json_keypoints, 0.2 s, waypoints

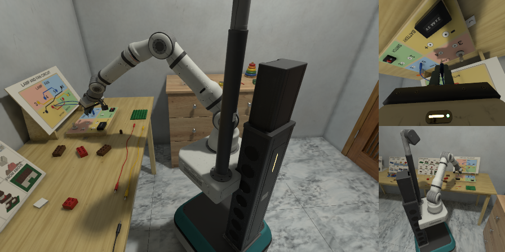R 624 467 108, 55 27 -79, -42 91 1, 10. Base. Camera -447 601 567, 68 -53 -51, -61 -79 0
{"arm": {"points": [557.2, 434.9, 202.8, 629.8, 453.4, 107.9, 617.3, 480.1, 108.2]}, "base": [0.0, 0.0, 0.000]}

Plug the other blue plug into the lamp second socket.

{"arm": {"points": [573.1, 441.0, 178.6, 646.4, 466.0, 86.4, 637.7, 484.0, 86.5]}, "base": [-0.2, 0.0, 0.000]}
